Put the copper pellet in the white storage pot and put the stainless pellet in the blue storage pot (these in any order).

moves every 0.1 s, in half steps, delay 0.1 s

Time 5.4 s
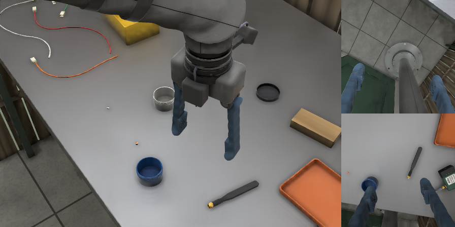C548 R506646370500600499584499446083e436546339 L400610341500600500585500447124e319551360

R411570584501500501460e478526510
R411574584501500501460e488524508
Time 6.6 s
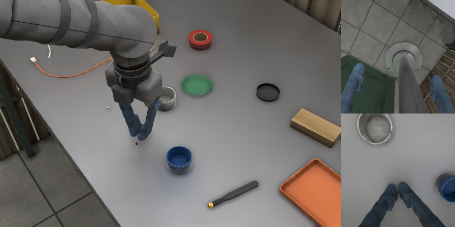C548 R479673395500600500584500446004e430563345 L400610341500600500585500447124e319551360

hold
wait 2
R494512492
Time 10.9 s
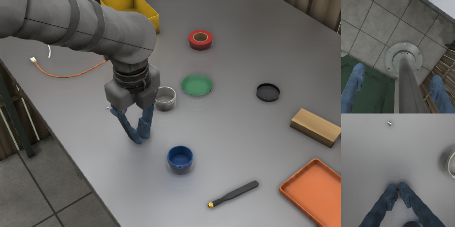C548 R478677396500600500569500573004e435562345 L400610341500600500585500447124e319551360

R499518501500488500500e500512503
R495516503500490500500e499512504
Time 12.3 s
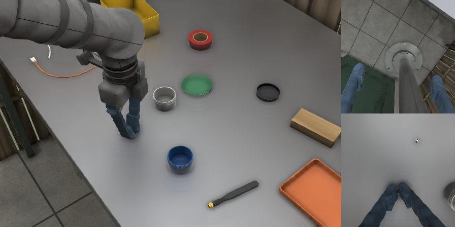C548 R473674399500600500542500591003e432561344 L400610341500600500585500447124e319551360

R501444501
R500464500
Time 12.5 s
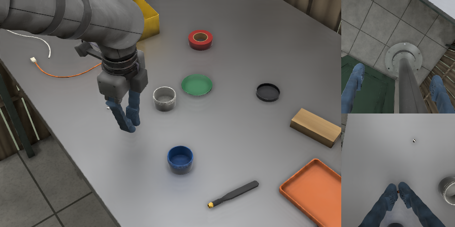C548 R473669399500600500542500591003e431558343 L400610341500600500585500447124e319551360

hold
hold
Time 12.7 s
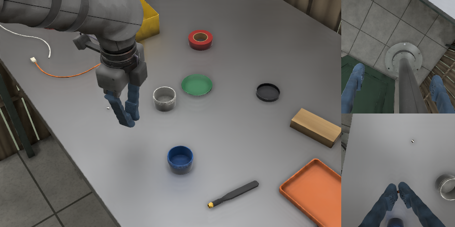C548 R473667399500600500542500591003e431557343 L400610341500600500585500447124e319551360

hold
hold
R514492520500510500500
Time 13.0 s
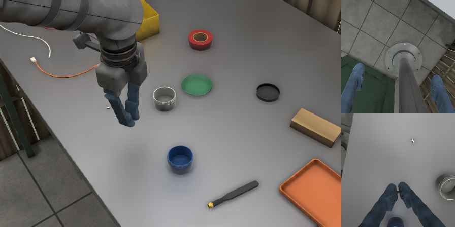C548 R473667399500600500542500591003e431557343 L400610341500600500585500447124e319551360

R532484542503520500500
R554482569503534500500
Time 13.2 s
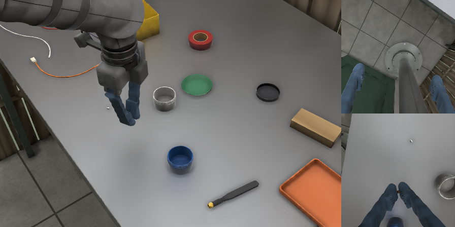C548 R475666402500600500546500589003e433558344 L400610341500600500585500447124e319551360

R566490583504540498500
R567500587506542500500
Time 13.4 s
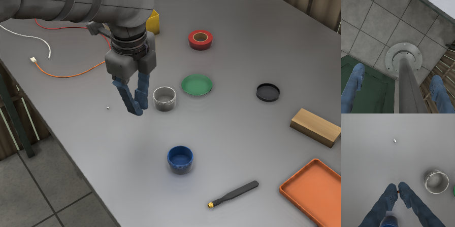C548 R481664409500600501556499583003e438563346 L400610341500600500585500447124e319551360

R563508580506538500500e574588523
R549514562504530501500e562582515
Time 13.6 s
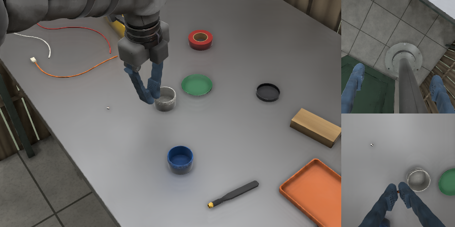C548 R486665416501600502566498575003e445570348 L400610341500600500585500447124e319551360

R534516543503522500500e545570510
R517514526
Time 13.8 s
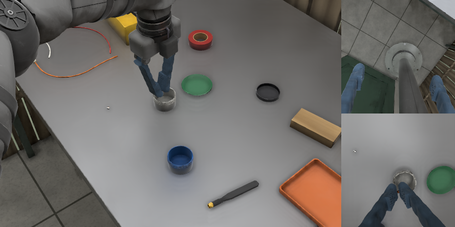C548 R490666420501600502571498570003e450578349 L400610341500600500585500447124e319551360

hold
hold
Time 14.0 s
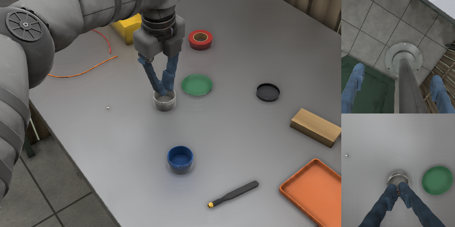C548 R491667422501600502573498568003e451580349 L400610341500600500585500447124e319551360

R501500501503500500500
hold
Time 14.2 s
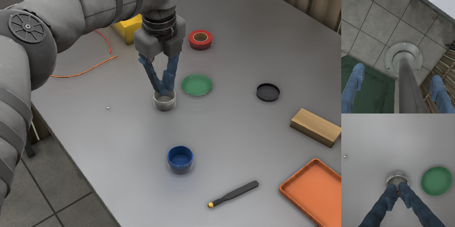C548 R491667422501600503573497568003e451580349 L400610341500600500585500447124e319551360

R500500500
hold
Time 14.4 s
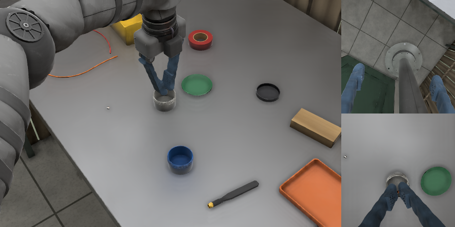C548 R491667422501600503573497568003e451580349 L400610341500600500585500447124e319551360

R499502499
R500514500
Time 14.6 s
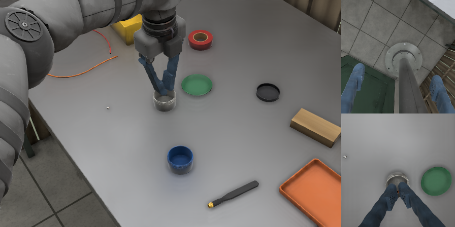C548 R491667422501600504573497568003e451580349 L400610341500600500585500447124e319551360

R500528500
R500534500
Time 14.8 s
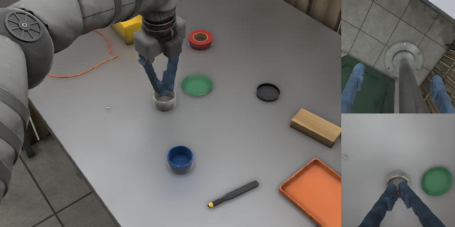C548 R491669422501600503573497568003e451581349 L400610341500600500585500447124e319551360

R500526500500500500503
R500514500
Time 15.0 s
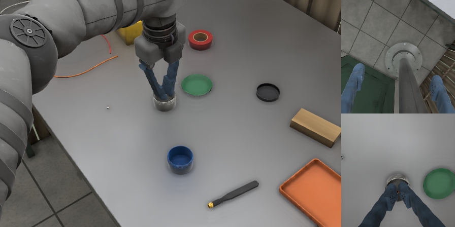C548 R491671422501600503573497568003e451583349 L400610341500600500585500447124e319551360

hold
hold
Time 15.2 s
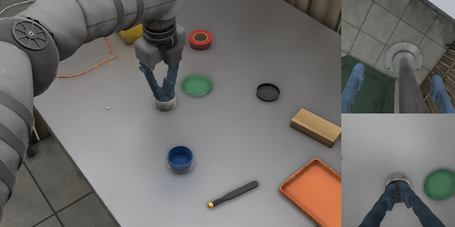C548 R491672422501600503573497568008e451583349 L400610341500600500585500447124e319551360

hold
hold
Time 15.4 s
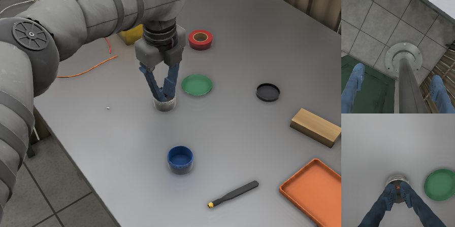C548 R491672422501600503573497568008e451583349 L400610341500600500585500447124e319551360

hold
hold
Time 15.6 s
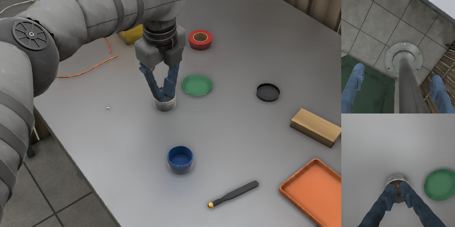C548 R491672422501600503573497568008e451583349 L400610341500600500585500447124e319551360

hold
R497476500500500500492
R492452500500502500500
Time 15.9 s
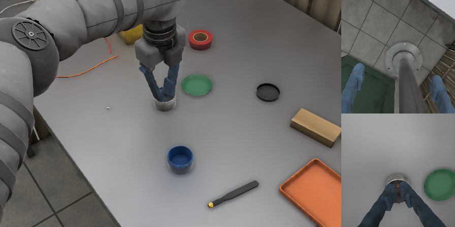C548 R490672422501600503573497568008e451583349 L400610341500600500585500447124e319551360

R470432500500514500500
R445436499499528501500
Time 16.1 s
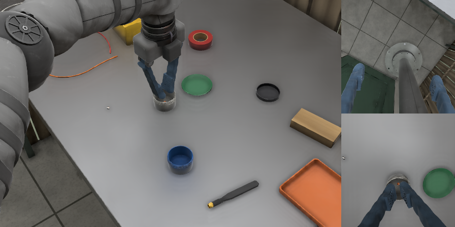C548 R489666422501600504574497567000e449579349 L400610341500600500585500447124e319551360

R416458498496544502500
R401486497496554502500
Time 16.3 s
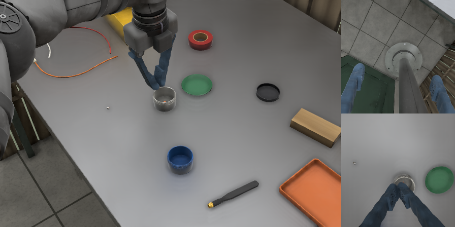C548 R483661422501600503582497558000e443576349 L400610341500600500585500447124e319551360

R394514496496562502500
R398530497496562502510e437510492
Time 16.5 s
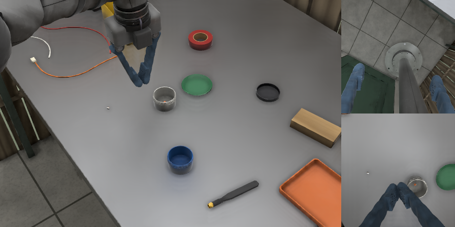C548 R474661421501600502591498542000e436576348 L400610341500600500585500447124e319551360

R411542498497558503507e461508495
R428548503497552503500e486508498
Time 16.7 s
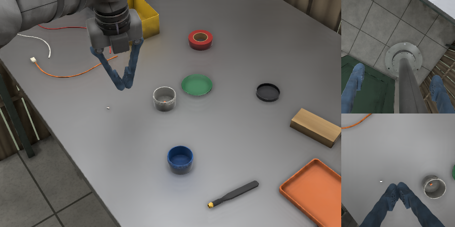C548 R465665421501600501597499525000e431577347 L400610341500600500585500447124e319551360

R453548504499542501500e497518500
R473542506499530501500
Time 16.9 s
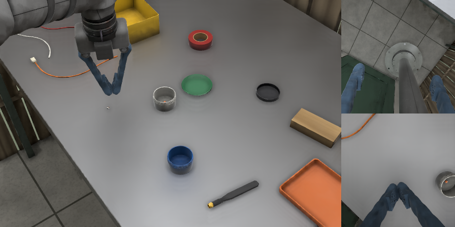C548 R460669422500600500599500511004e431578347 L400610341500600500585500447124e319551360

R489526503500518500500
R496512502500508500500
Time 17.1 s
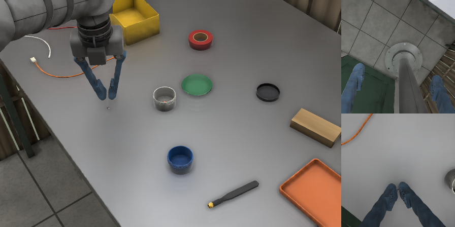C548 R459672422500600500600500504004e431581348 L400610341500600500585500447124e319551360

hold
hold
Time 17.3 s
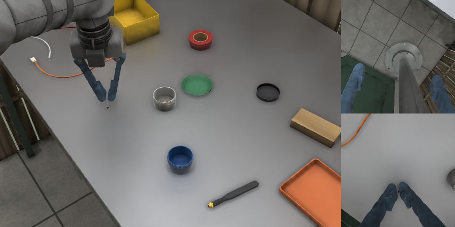C548 R459673422500600500600500503004e431581348 L400610341500600500585500447124e319551360

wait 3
R501514490500510500500e499494499
R502526480500520500500e496488499
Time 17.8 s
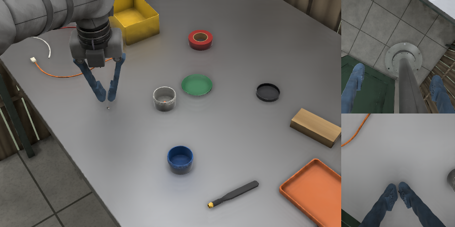C548 R459673422500600500600500503004e431581348 L400610341500600500585500447124e319551360

R502530477500524500500e496486499
R500524482500518500500e496490499
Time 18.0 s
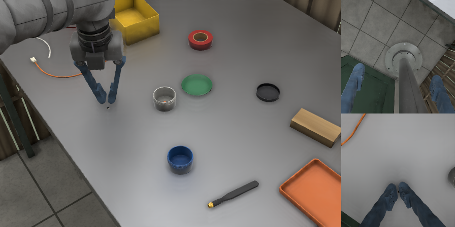C548 R459675420500600500600500497004e430580347 L400610341500600500585500447124e319551360

R501520490500510500500
R501520496
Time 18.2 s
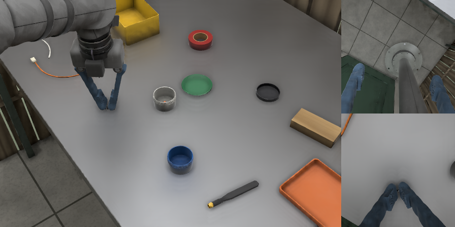C548 R459677419500600500600500491004e430579347 L400610341500600500585500447124e319551360

R500516506500494500500
R501512511500486500500
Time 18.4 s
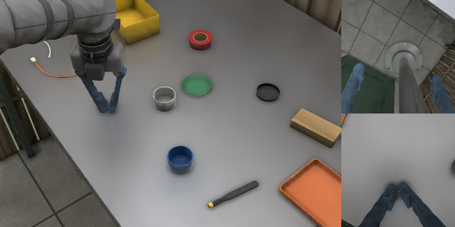C548 R459678418500600500600500491004e430580347 L400610341500600500585500447124e319551360

R499512516500478500500
R499512516500476500500
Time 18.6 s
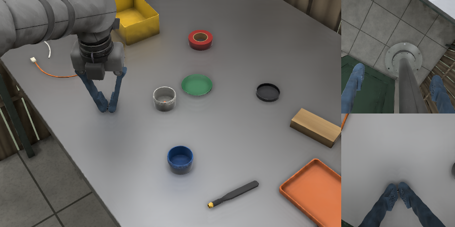C548 R459678420500600500600500495004e432581348 L400610341500600500585500447124e319551360

R501512514500476500500
R499512516500476500500
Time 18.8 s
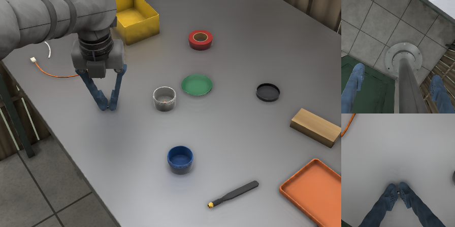C548 R459678421500600500600500502004e433582348 L400610341500600500585500447124e319551360

R499512516500476500500
R499510516500478500500
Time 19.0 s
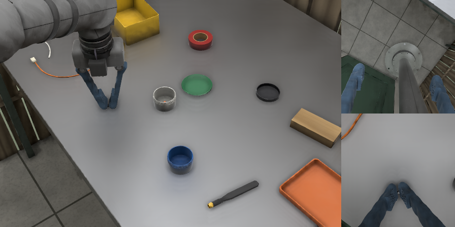C548 R459678422500600500600500509003e435583348 L400610341500600500585500447124e319551360

R499504510500484500500
R499492504
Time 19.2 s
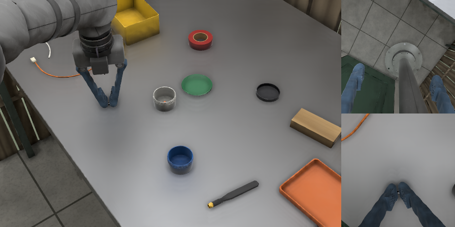C548 R459678423500600500599500516003e436584349 L400610341500600500585500447124e319551360

R499470501
R499448501
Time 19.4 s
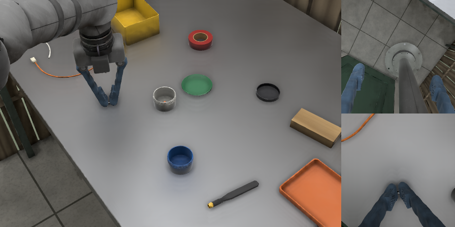C548 R459678424500600500598500518004e436583348 L400610341500600500585500447124e319551360

R500438500
R503444500
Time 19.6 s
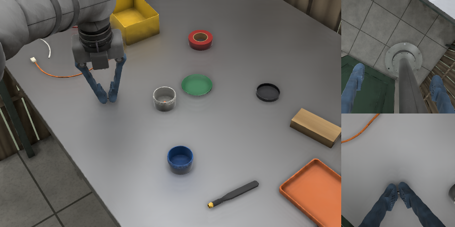C548 R458673424500600500598500518004e434580348 L400610341500600500585500447124e319551360

R501464499
hold
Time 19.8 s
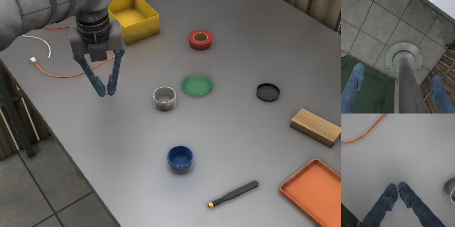C548 R459668424500600500598500518004e434577348 L400610341500600500585500447124e319551360

R500496500
hold
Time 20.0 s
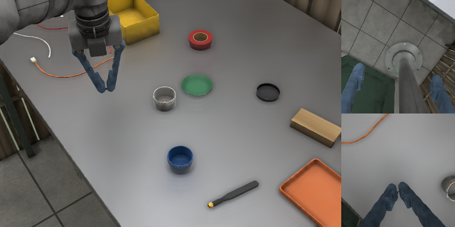C548 R459667424500600500598500518004e434577348 L400610341500600500585500447124e319551360

hold
hold
R517496481
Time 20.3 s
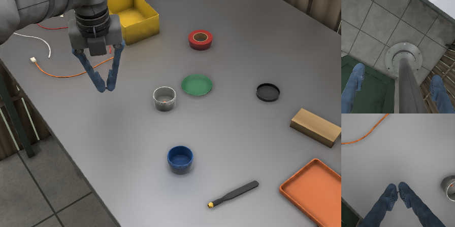C548 R459667424500600500598500518004e434577348 L400610341500600500585500447124e319551360

R536490460
R559484437
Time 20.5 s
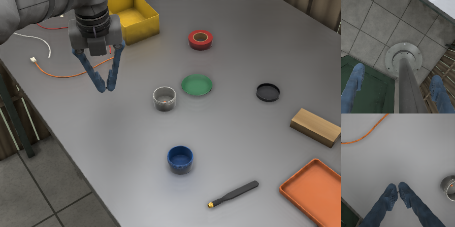C548 R460667422500600500598500518004e432574347 L400610341500600500585500447124e319551360

R572486422
R580490413e501436487
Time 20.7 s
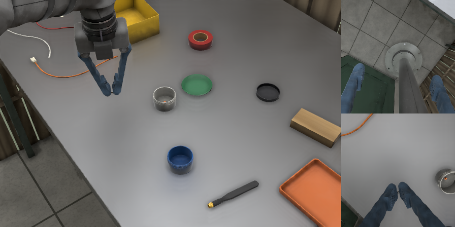C548 R465665417500600501598500518004e431569346 L400610341500600500585500447124e319551360

R583494410e511440488
R583496410e519446488
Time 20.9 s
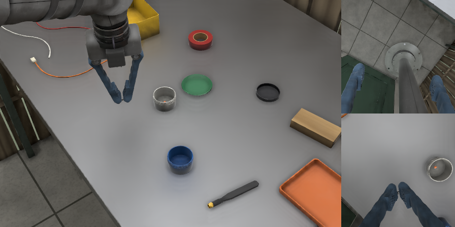C548 R472664409500600501598500518004e431563345 L400610341500600500585500447124e319551360

R583500410e524456492
R581504409e531462493
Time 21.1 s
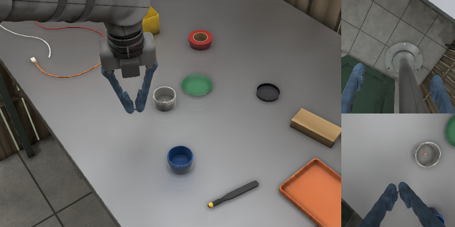C548 R479664401500600501598500518004e433559344 L400610341500600500585500447124e319551360

R580506410e538466494
R576508418
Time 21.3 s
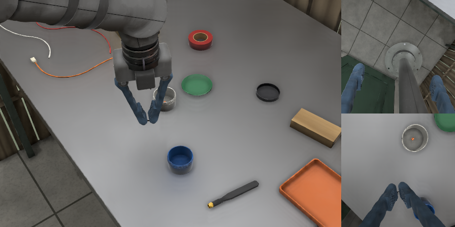C548 R486664394500600501598500518004e436555343 L400610341500600500585500447124e319551360

R567510428
R551512443
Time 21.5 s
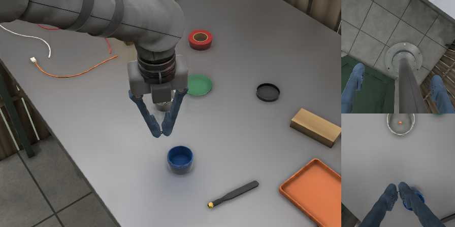C548 R493665387500600501598500518004e440553343 L400610341500600500585500447124e319551360

R537512458
R521508476
